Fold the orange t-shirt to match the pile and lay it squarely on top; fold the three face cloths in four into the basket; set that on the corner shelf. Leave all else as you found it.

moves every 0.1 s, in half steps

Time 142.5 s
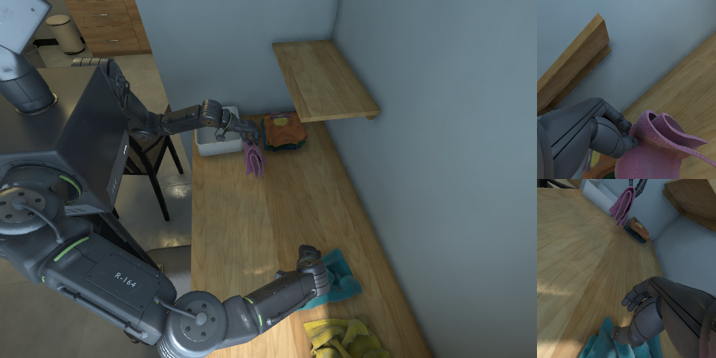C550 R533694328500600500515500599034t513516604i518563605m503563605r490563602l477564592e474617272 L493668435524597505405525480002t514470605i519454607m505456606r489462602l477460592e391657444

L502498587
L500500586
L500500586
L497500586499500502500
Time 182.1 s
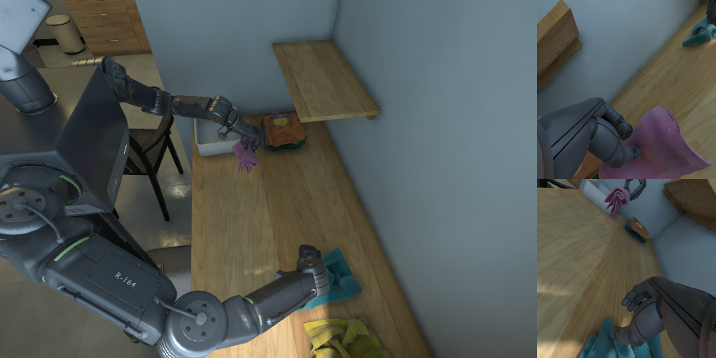C550 R533694328500600500515500599034t513516604i518563605m503563605r490563602l477564592e474617272 L491672430504600500400504495010t511483604i518460605m504460606r489460603l477460592e400644462

L454484561499496504500
L451484561499496504500
L450486560499494504500
L450488560500494503500
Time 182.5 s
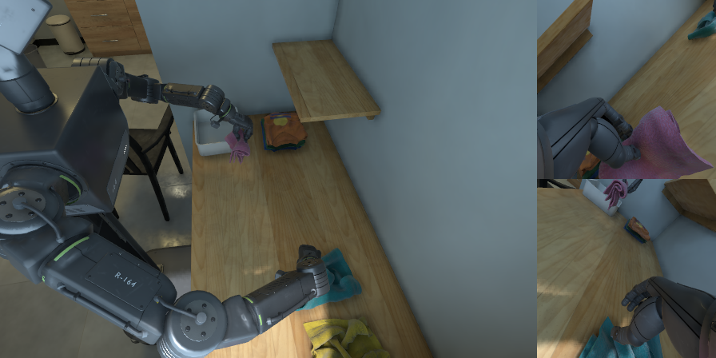C550 R533694328500600500515500599034t513516604i518563605m503563605r490563602l477564592e474617272 L483669441502600500400502492010t510483604i518460605m504460606r489460603l477460592e390636469

L450490560500494503500
L447490560501494506500
L447492560500494507500
L447494560500494510500
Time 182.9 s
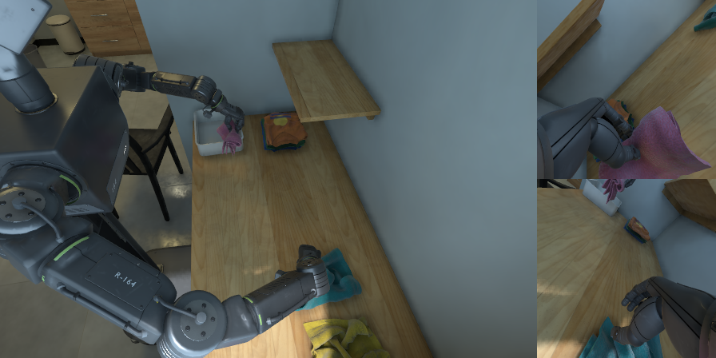C550 R532694328500600500515500599034t513516604i518563605m503563605r490563602l477564592e474617272 L475668452500600500401500488010t510483604i518460605m504460606r489460603l477460592e380627474

L444494561499494512500
L441494561500496514500
L439496562498496516500
L437496561498494516500
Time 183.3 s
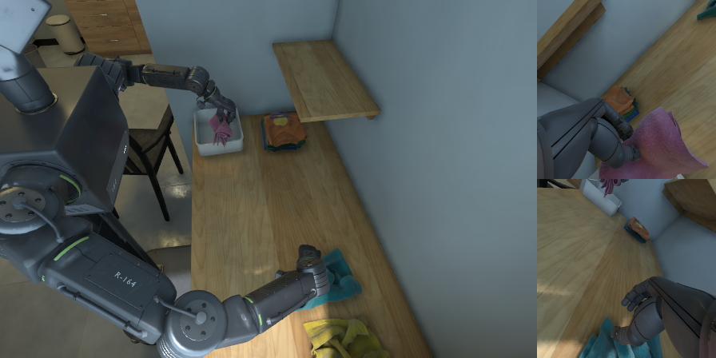C550 R532694328500600500515500599034t513516604i518563605m503563605r490563602l477564592e474617272 L465667463492600498401492486010t510483604i518461605m504460606r489460603l477460592e371622473

L438496559498494516500
L438496559498494516500
L442498554497494515500
L444498551497494515500
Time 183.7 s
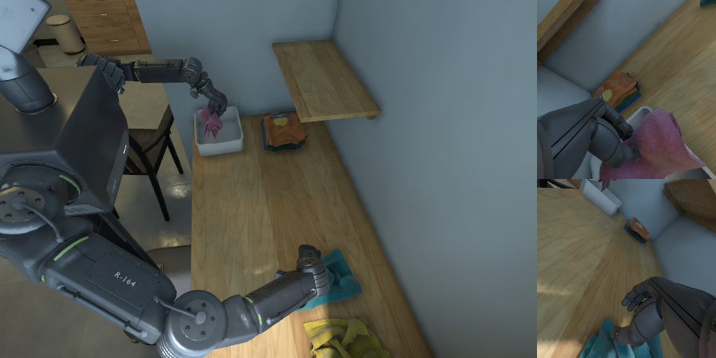C550 R532694328500600500515500599034t513516604i518563605m503563605r490563602l477564592e474617272 L454666474484599496403484483010t510483604i518461604m504460606r489460603l477460592e364621470

L449498547500496514500
L454502543500496514500
L456520540498498516500
L462542536497498518500
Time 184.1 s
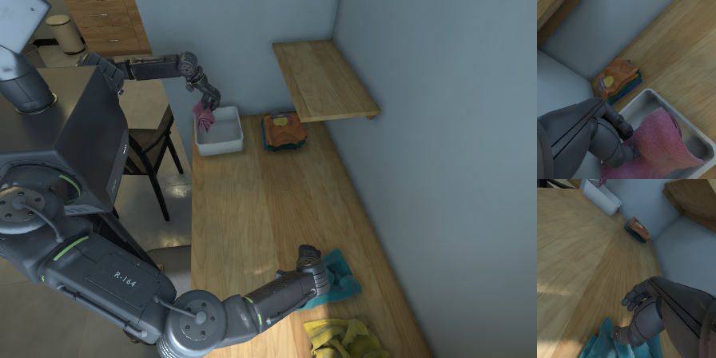C550 R532694328500600500515500599034t513516604i518563605m503563605r490563602l477564592e474617272 L446667482476597495405475481009t510483604i518461604m504460606r489460603l477460592e360620469

L467562528497498518500
L479574522498500516500e516494512
L497576515e526496516
L514574508499500504500
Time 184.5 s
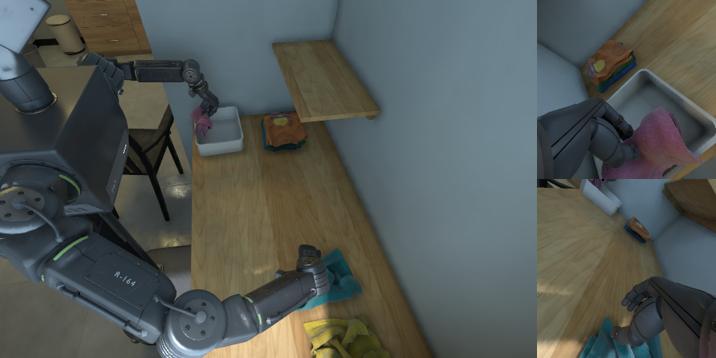C550 R532694328500600500515500599034t513516604i518563605m503563605r490563602l477564592e474617272 L442680486467594493408466481009t510482604i518461604m504460606r489460603l477460592e362619470

L528570505501500498500
L538564505502500494500
L541558507505500486500
L543552506505500479500
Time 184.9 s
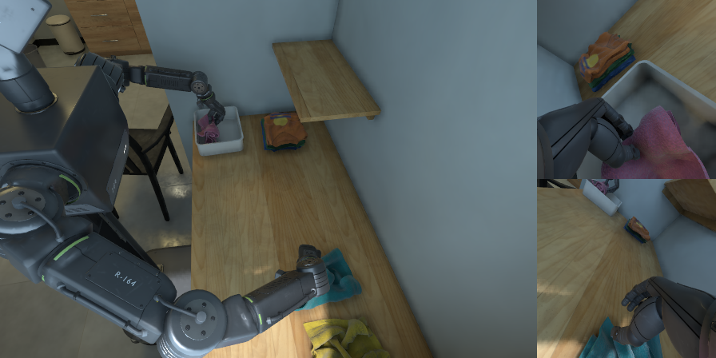C550 R533694328500600500515500599034t513516604i518563605m503563605r490563602l477564592e474617272 L448692488469595494407469481009t510482604i518461604m504460606r489460603l477460592e369622472

L536544504505500476500
L530536502505498476500
L523528502506498477500
L519524501505500479500
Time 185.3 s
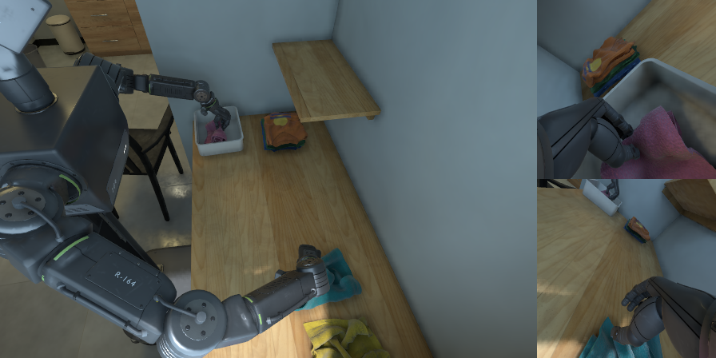C550 R532694328500600500515500599034t513516604i518563605m503563605r490563602l477564592e474617272 L454699489482598496404482480009t510482604i518461605m504459607r489460603l477460592e371628469

L514518500504500481500t507461483
L512516501504500483500
L509512501503500485500
L507508500504500488500t507462484m501513492
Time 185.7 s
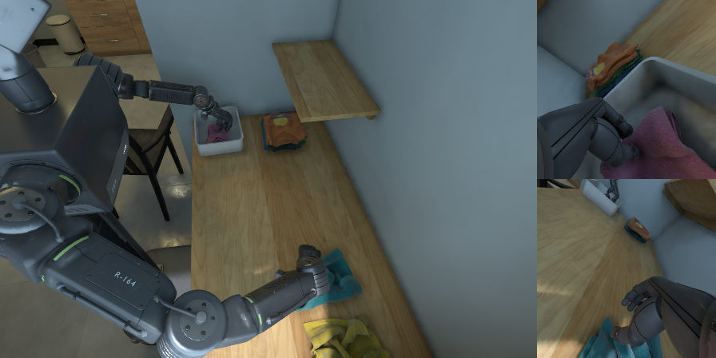C550 R532694328500600500515500599034t513516604i518563605m503563605r490563602l477564592e474617272 L457702489492600498402492480009t510481604i518460605m504459607r489460604l477460592e370632467

L503506500503500490500
L503504500503500490500
hold
hold
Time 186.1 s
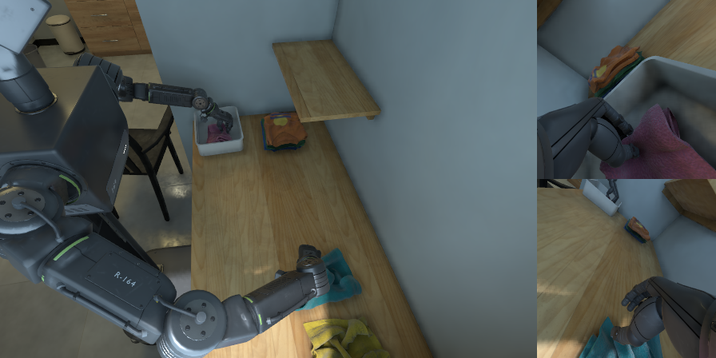C550 R532694328500600500515500599034t513516604i518563605m503563605r490563602l477564592e474617272 L458704490498600500402498480008t510481604i518460605m502459607r488460604l477460592e369633465

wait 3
L498498496
hold
hold
L500500497
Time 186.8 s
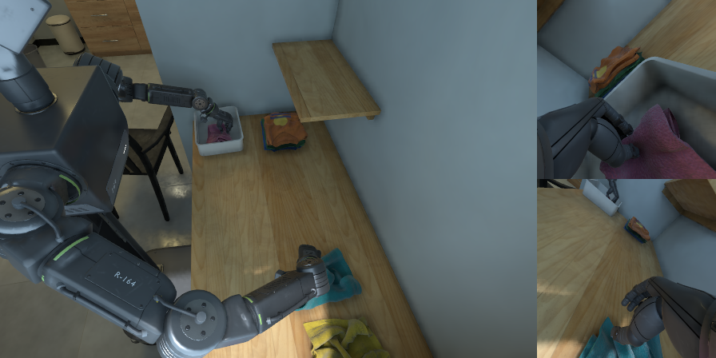C550 R532694328500600500515500599034t513516604i518563605m503563605r490563602l477564592e474617272 L458704489498600500402498480008t510481604i518460605m502459607r488460604l477460592e369633465

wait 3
L498504499
L498508499500500497500
L498512499
L498512499501500496500
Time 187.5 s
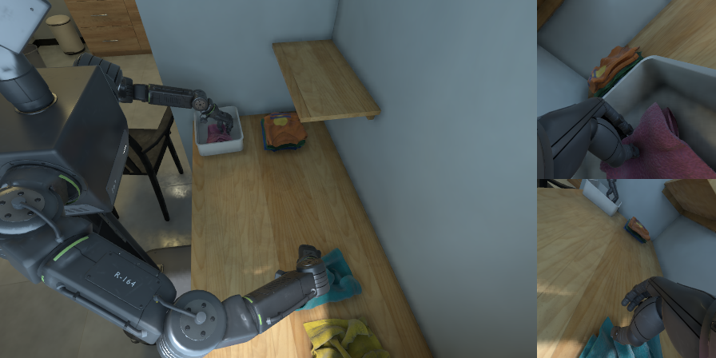C550 R532694328500600500515500599034t513516604i518563605m503563605r490563602l477564592e474617272 L458705489499600500402499480008t510480604i518460605m502459607r489460604l477460592e369634465

L498510499
hold
hold
Lt507463485m502512493r501502499
Lt505472491i499509495m501502496r500494500l498494501
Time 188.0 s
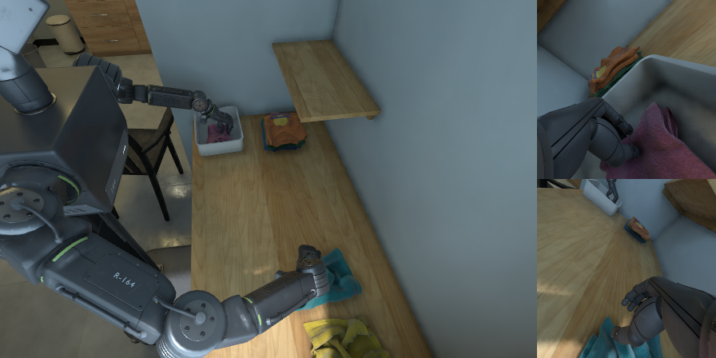C550 R532694328500600500515500599034t513516604i518563605m503563605r490563602l477564592e475617272 L458705489500600500402500480008t510480604i518460605m503459607r489460603l477460592e370634464

Lt503493499i500487502m500483501r499482501l497481502
Lt503510501i500474501m500472501r499475500l500471500
Lt502515501i499471500m501479499r500476498l501478499
L498506499t503516500i498477497m501487497r502487498
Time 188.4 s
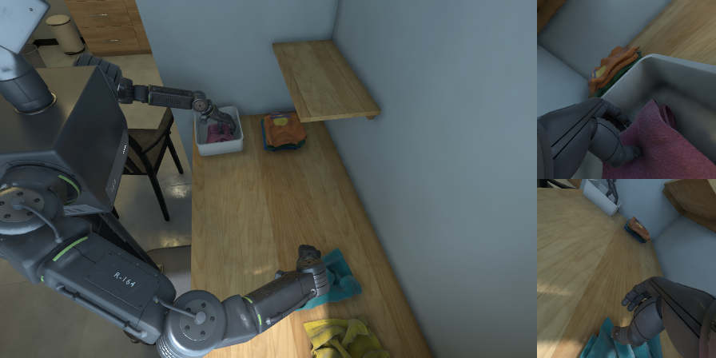C550 R532694328500600500515500599034t513516604i518563605m503563605r490563602l477564592e475617272 L459705489500600500402500480036t511484605i519436607m503435607r488436603l475434593e370635464

Lt502513499i499491498m500494498r502493499l501494499
Lt502511499i499500500l501496499
Lt502508499
hold
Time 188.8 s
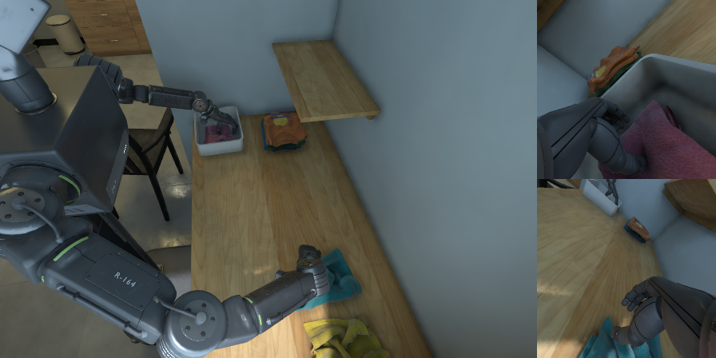C550 R532694328500600500515500599034t513516604i518563605m503563605r490563602l477564592e474617272 L459706489500600500402500480054t513496604i517428605m503429605r490429602l477428592e370635464

Lt501503500
Lt501501501
Lt501500501
Lt501499501
